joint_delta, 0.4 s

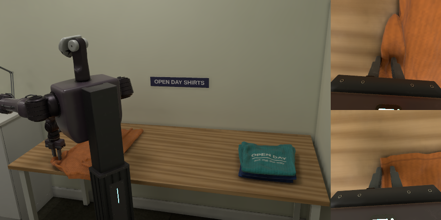R joints 69 16 -63 15 -59 -36 -52, 682 -342 16, 17 -24 -96, -81 -58 0, 20. L joints 87 18 -117 92 -61 -5 -74, 439 57 17, 1 0 -100, -85 -53 -1, 25. Torso joints 724. Base. Camera -1416 656 938, 74 -58 -33, -63 -78 -5

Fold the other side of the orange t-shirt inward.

R491520493535487503522489 L497495500503498495507487 B500500500
